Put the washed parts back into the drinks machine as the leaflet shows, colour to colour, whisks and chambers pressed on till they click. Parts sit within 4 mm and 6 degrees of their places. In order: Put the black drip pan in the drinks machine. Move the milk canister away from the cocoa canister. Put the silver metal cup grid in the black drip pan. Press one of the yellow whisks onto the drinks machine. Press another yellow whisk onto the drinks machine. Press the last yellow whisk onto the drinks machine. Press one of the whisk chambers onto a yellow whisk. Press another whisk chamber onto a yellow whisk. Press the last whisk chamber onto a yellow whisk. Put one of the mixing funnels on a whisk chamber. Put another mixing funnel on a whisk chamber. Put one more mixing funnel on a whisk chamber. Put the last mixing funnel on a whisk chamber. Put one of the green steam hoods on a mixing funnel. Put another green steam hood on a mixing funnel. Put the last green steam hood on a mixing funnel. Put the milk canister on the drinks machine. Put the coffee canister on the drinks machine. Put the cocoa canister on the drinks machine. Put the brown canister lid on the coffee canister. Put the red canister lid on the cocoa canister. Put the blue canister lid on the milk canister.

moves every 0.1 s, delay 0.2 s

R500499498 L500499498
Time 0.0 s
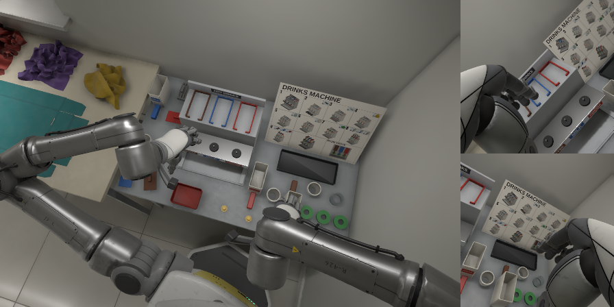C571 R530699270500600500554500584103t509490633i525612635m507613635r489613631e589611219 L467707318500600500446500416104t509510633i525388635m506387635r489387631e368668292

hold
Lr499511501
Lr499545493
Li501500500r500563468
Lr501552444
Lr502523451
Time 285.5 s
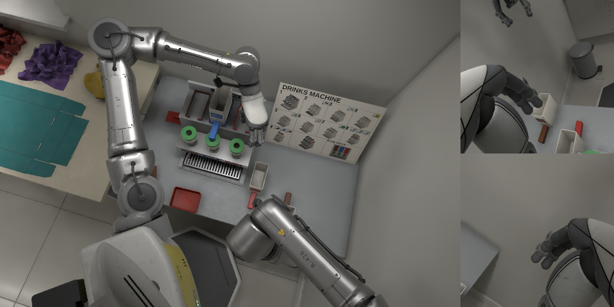C571 R538711253500600500597500475066t512509634i526592636m507592635r489543571e563624201 L517720341491599492467505594071t511493634i526405636m507405636r489457571e434652372

L515505478499519502500e545507503
L514506478499519502500e543510502
L513507478499519502500
L513507479499519502500
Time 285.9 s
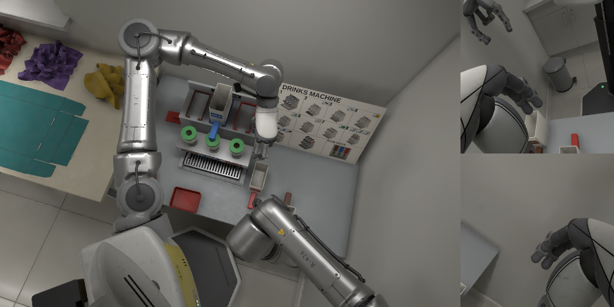C571 R538711253500600500597500475066t512509634i526592636m507592635r489543571e563624201 L523722332487599494494506600071t511493634i526405636m507405636r489457571e451656374

L514508479500519502500
L514509479500519501500
L513510479500519502500
L512511479500519502500
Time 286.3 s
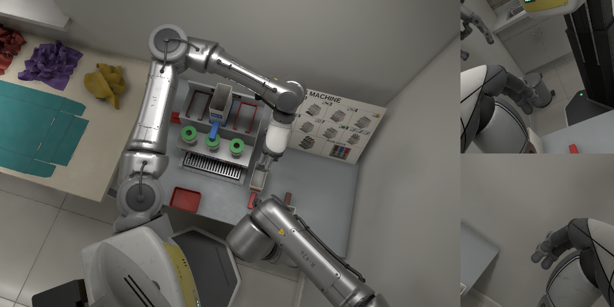C571 R538711253500600500597500475066t512509634i526592636m507592635r489543571e563624201 L529726324483598497521507597071t511493634i526405636m507405636r489457571e468661373

L512512480500519502500e542511487
L512512480500519502500
L512513481500519502500
L511515481500519502500
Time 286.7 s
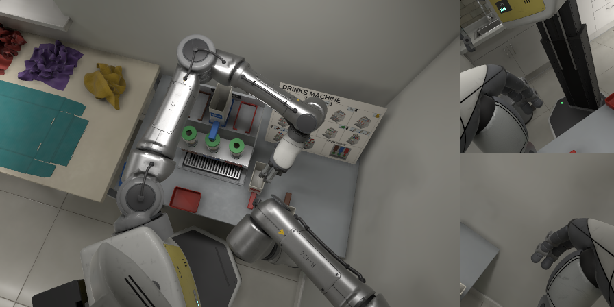C571 R538711253500600500597500475066t512509634i526592636m507592635r489543571e562624201 L534731316480598501547509588071t511493634i526405636m507405636r489457571e485666368

L511516481501519502500
L511516481501519501500
L510517482501519501500
L510518482501519501500e534513476
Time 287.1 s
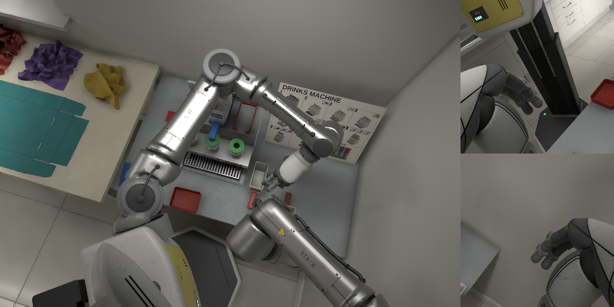C571 R538711253500600500597500475066t512509634i526592636m507592635r489543571e562624202 L539737310478597506566510574071t511493634i526405636m507405636r489457571e496670362

L510519482502520502500
L510519482502520502500
L509520482502519501500e528513473
L509521483502519501500e528505471
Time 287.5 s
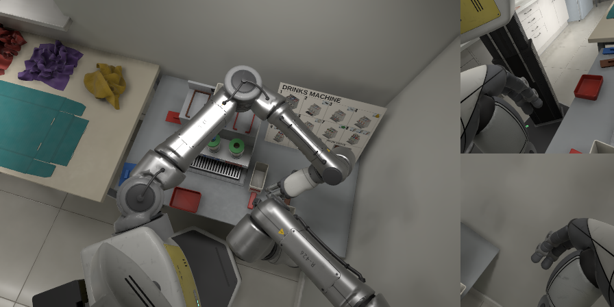C571 R538711253500600500597500475066t512509634i526592636m507592635r489543571e562624202 L544746303478596515586512550071t511493634i526405636m507405636r489457571e512678350

L509522483502519501500e529499467
L510523483501519501500e530496462
L510524482501519500500e528494461
L509527483502519500500e525503461
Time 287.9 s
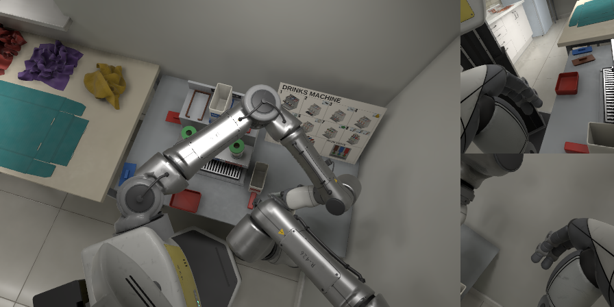C571 R538711253500600500597500475066t512509634i526592636m507592635r489543571e562624202 L548755297481596522596513526071t511493634i526405636m507405636r489457571e524678337

L509528483502520500500e523506460
L509530483502520500500e521512459
L509530483502518500500e517518462
L508530485502516500500
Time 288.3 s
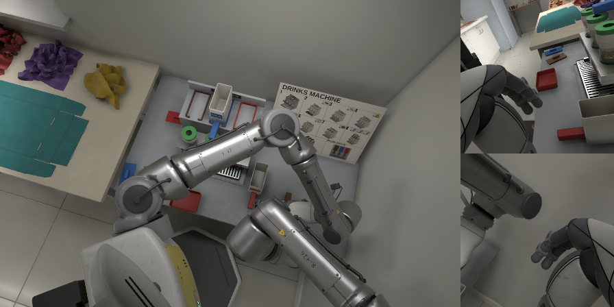C571 R538711253500600500597500475066t512509634i526592636m507592635r489543571e562624202 L552767290487595529599514498071t511493634i526405636m507405636r489457571e533680321

L505526489501513500500
L502520493501508499500
L500512497500504499500
L499505499
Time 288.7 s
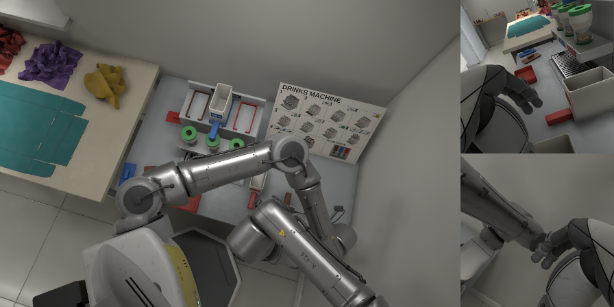C571 R538711253500600500597500475066t512509634i526592636m507592635r489543571e562624202 L556778285492594533596516478071t512493634i526405636m507405636r489457571e537688311

L499501500
hold
hold
hold
hold
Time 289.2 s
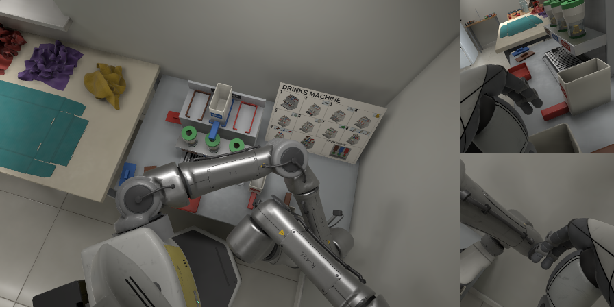C571 R538711253500600500597500475066t512509634i526592636m507592635r489543571e562624202 L556781285494594533596515476071t512493634i526405636m507405636r489457571e536689310

L498499500
hold
L499499500
hold
L499499500
L499500500
L500507500
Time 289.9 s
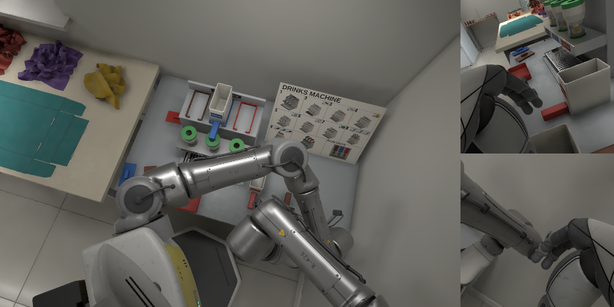C571 R538711253500600500597500475066t512509634i526592636m507592635r489543571e562624202 L556781285494594533596515476071t512493634i526405636m507405636r489457571e536689311

L500515500
L500523500
L501526500501500500500e499520488
L500524500e500518487
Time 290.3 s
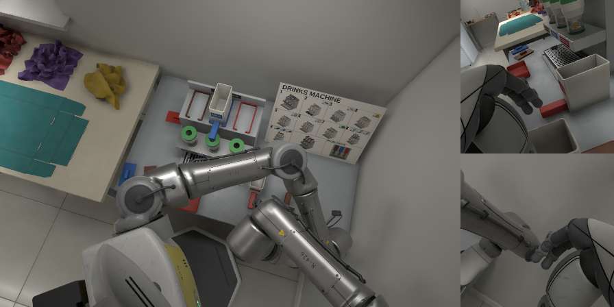C571 R538711253500600500597500475066t512509634i526592636m507592635r489543571e562624202 L556785285494594533596515476071t511493634i526405636m507405636r489457571e536692310

L499518500
L499509499
hold
hold
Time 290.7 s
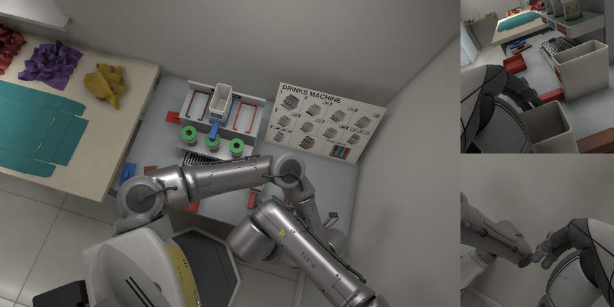C571 R538711253500600500597500475066t512509634i526592636m507592635r489543571e562624202 L557795285493594534596516476071t512493634i526405636m507405636r489457571e536699306

Lt500499500m500502500
L499499500t501496500i500504500m500505500
Lm500505500
Lt501496500i500504500m500505500
Lt501496500i500504500m500505500
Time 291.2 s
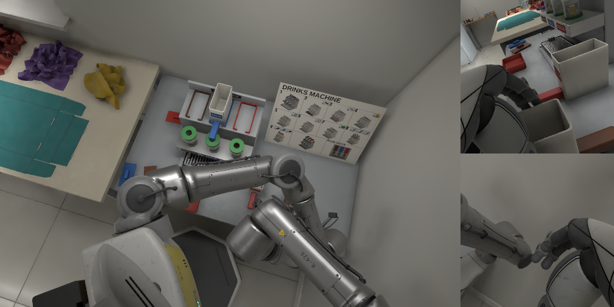C571 R538711253500600500597500475066t512509634i526592636m507592635r489543571e562624202 L557795285494594534596515476065t512490634i526408636m507409636r489457571e536699306

Lt501496500i500504500m500505500
Lt501496500i500505500m500505500
Lt501496500i500505500m500506500
Lt500501500i500505500m500500499
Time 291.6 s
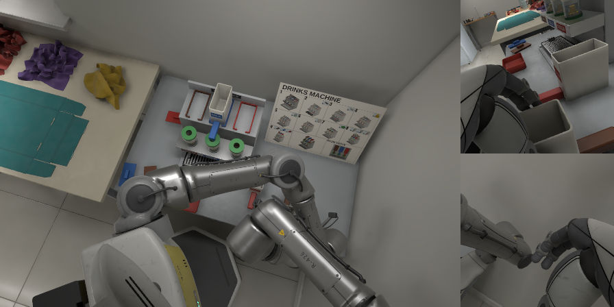C571 R538711253500600500597500475066t512509634i526592636m507592635r489543571e562624202 L557795285494594534596515476056t513486634i526413636m507415636r489457571e536699306

Li500505500
Lt501490499i499504499m500505498
Lt502471495i499511498m500514497r500499497
Lt504456488i498519496m499521494r500500497
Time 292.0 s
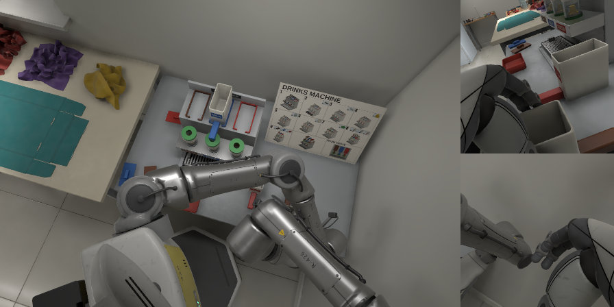C571 R538711253500600500597500475066t512509634i526592636m507592635r489543571e562624202 L557795285494594534596515476054t513486634i526417636m507416635r489457571e536699306

Lt505454485i498522495m499522493r500500497
L499498500t505454485i498523495m499524493r500500497
L499491500t505455485r500500497
L499483499500499500500t505455485r500500497
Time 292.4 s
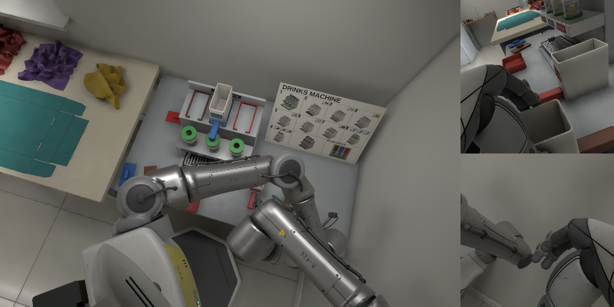C571 R538711253500600500597500475066t512509634i526592636m507592635r489543571e562624202 L557795285494594534596515476050t513483634i526417635m507417635r489456567e536699306

L499477497500495500500t505454484r500499497
L498476494500490500500t505454484r500499497
L496476490500486500500t505454484m499524492r500499497
L494478486500484500500t505455485
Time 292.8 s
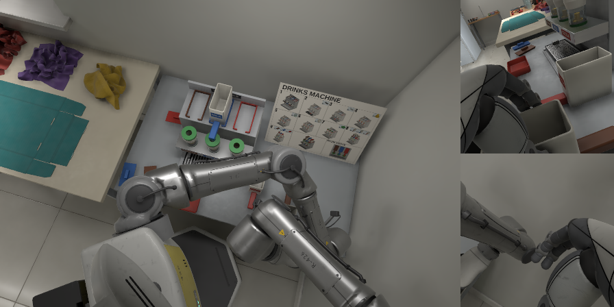C571 R538711253500600500597500475066t512509634i526592636m507592635r489543571e562624202 L557788284492594534597515480050t513483634i526417635m507417635r489456564e536696308

L494480483500482500500t505455485r500499498e501490502
L493482482500482500500t505454485e500491503
L493483482500482500500t505454485r500498499e499493505
L493484483500482500500t505454485e499493505
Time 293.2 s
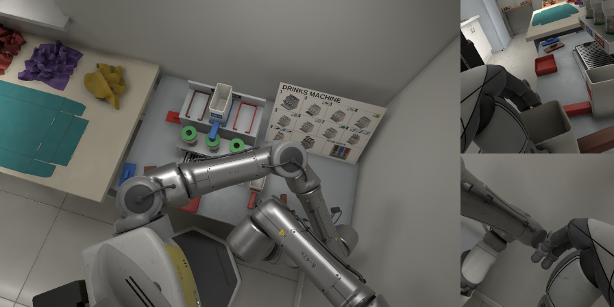C571 R538711253500600500597500475066t512509634i526592636m507592635r489543571e562624202 L554779278484594531599514507050t513483634i526417635m507417635r489455561e536690311

L494484484500481500500t505454485
L494483484499481500500t505454485
L493482483499482500500t505454485
L493481483500482500500t505454485
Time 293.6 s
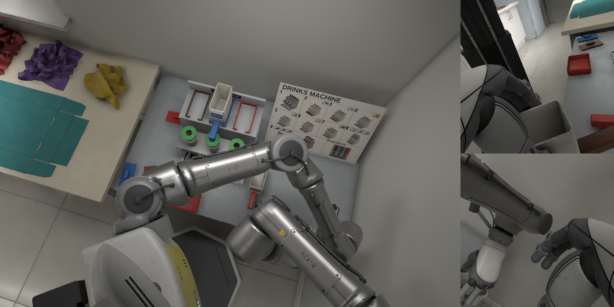C571 R538711253500600500597500475066t512509634i526592636m507592635r489543571e562624202 L552773272478594527595514529050t513483634i526417635m507417635r489453560e536687313

L493481482500483500500t505454485
L493482483500485500500t505454485e498489507
L494484485500488500500t505454485
L495488489499492500500t505454485
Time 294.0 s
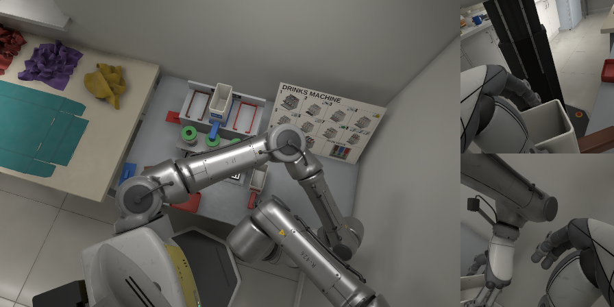C571 R538711253500600500597500475066t512509634i526592636m507592635r489543571e562624202 L549765263472594520584514553050t513483634i526417635m507417635r489453560e534682319

L497493494499496500500t505454485
Lt505454485
Lt505454485
Lt505454485
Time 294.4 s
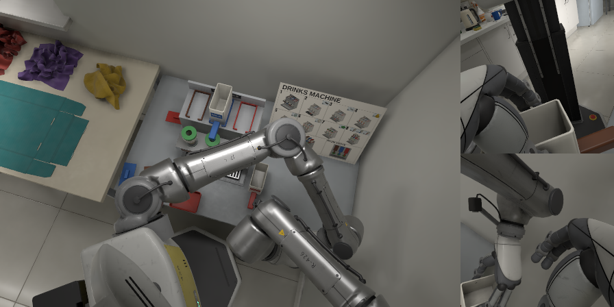C571 R538711253500600500597500475066t512509634i526592636m507592635r489543571e562624202 L548762260471594517579514559050t513483634i526417635m507417635r489453560e534680320

Lt505454485
Lt505454485
Lt505454485
Lt505454485
L499500499t505454485
Lt505454485
Lt505454485
Lt505454485
Lt505454485 B499501503
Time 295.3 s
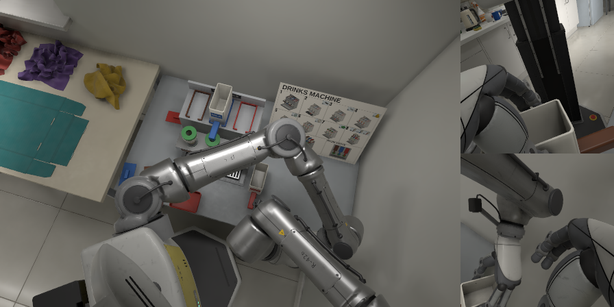C571 R538711253500600500597500475066t512509634i526592636m507592635r489543571e562624202 L548762260470594517580514559050t513483634i526417635m507417635r489453560e534680320

Lt505454485 B498503512
Lt505454485 B496505525
R497499501500500500500 Lt505454485 B493508539
Lt505454485 B491511552
Lt505454485 B489513562
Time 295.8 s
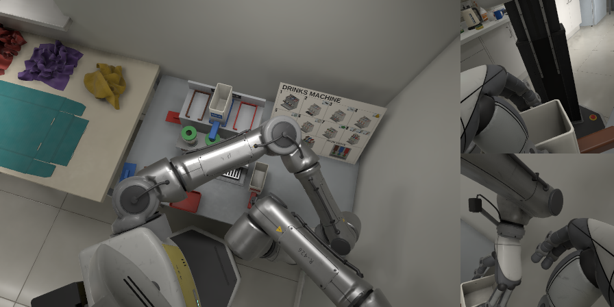C571 R536711256500600500598500478066t512509634i526592636m507592635r489543571e562624206 L545762264470594516578514562050t513483634i526417635m507417635r489453560e529680324

R497499502 Lt505454485 B487514570
Lt505454485 B486516576
Lt505454485 B485516580
Lt505454485 B485516580
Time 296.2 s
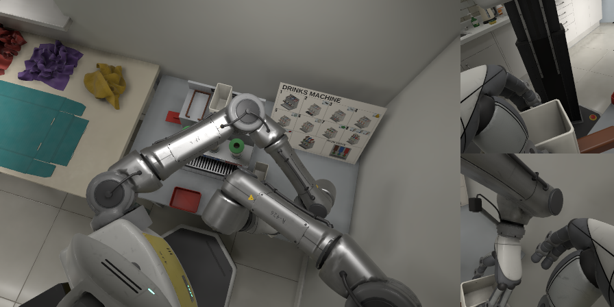C571 R520711277500600500600500498066t512509634i526592636m507592635r489543571e553624236 L527762287467594510564514575050t513483634i526417635m507417635r489453560e495680344

Lt505454485 B486516577
L499498498t505454485 B487515573
Lt505454485 B488514566
Lt505454485 B489512557
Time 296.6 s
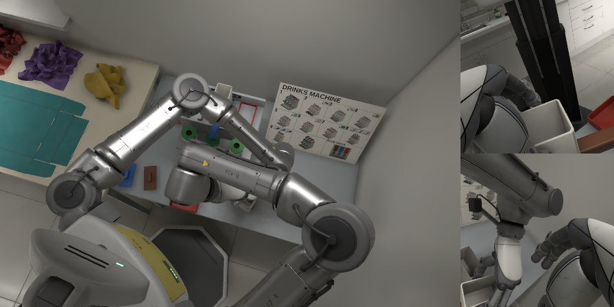C571 R499711294500600500598500518066t512509634i526592636m507592635r489543571e543624258 L504762305466594503548514587050t513483634i526417635m507417635r489453560e467680353

Lt505454485 B492509545
Lt505454485 B494506533
Lt505454485 B497504519
Lt505454485
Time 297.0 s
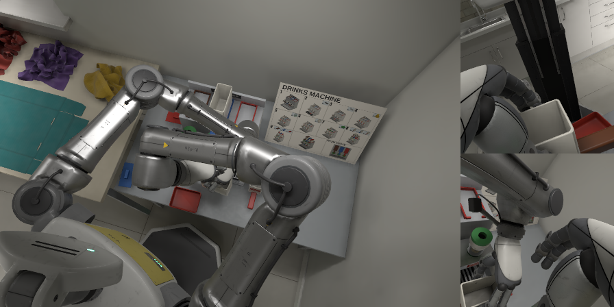C571 R477711306500600500594500535066t512509634i526592636m507592635r489543571e527624278 L481762317466594497531514594050t513483634i526417635m507417635r489453560e434680358

Lt505454485
Lt505454485
Lt505454485
Lt505454485
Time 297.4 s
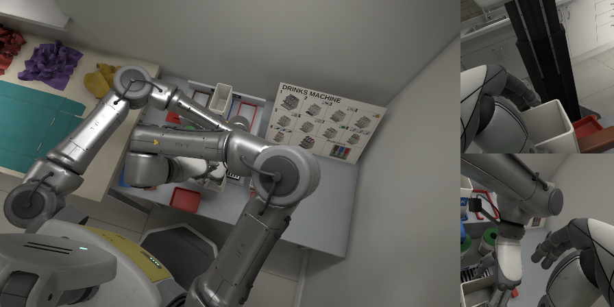C571 R476711307500600500593500537066t512509634i526592636m507592635r489543571e526624280 L479762319466594496529514594050t513483634i526417635m507417635r489453560e432680358

Lt505454485
Lt505454485
Lt505454485
Lt505454485
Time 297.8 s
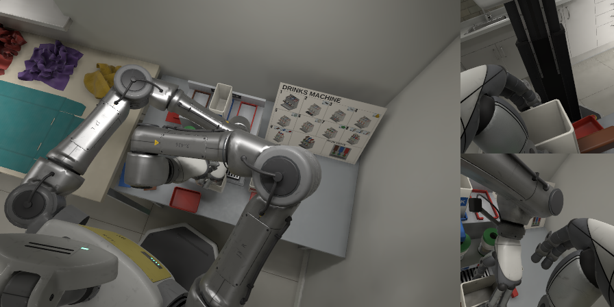C571 R476711307500600500593500537066t512509634i526592636m507592635r489543571e526624280 L479762318466594496530514594050t513483634i526417635m507417635r489453560e432680358

Lt505454485
R500500498 Lt505454485
R507502496 Lt505454485
R516506494 Lt505454485
